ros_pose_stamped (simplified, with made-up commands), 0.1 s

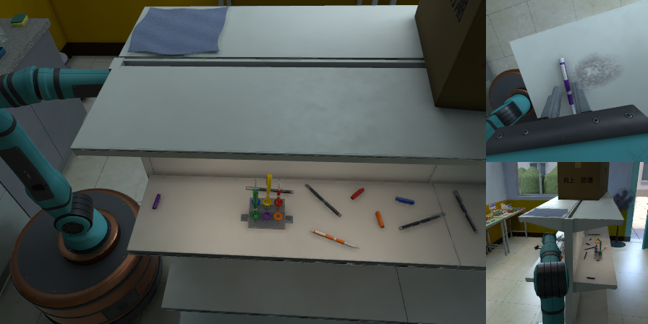R 534 187 29, 0 20 -98, 100 -1 0, 24. Base. Camera 859 -776 923, -9 66 -74, 100 9 -4
pose: {position: {x: 0.5340, y: 0.1872, z: 0.0292}, orientation: {x: -0.706, y: -0.701, z: -0.069, w: 0.070}}
gripper: {position: 0.0241}
base: {forward: 0.0000, left: 0.0000, turn_left: 0.000}

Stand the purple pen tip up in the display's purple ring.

pose: {position: {x: 0.5340, y: 0.1865, z: 0.0160}, orientation: {x: -0.706, y: -0.701, z: -0.070, w: 0.070}}
base: {forward: 0.0000, left: -0.0001, turn_left: 0.000}
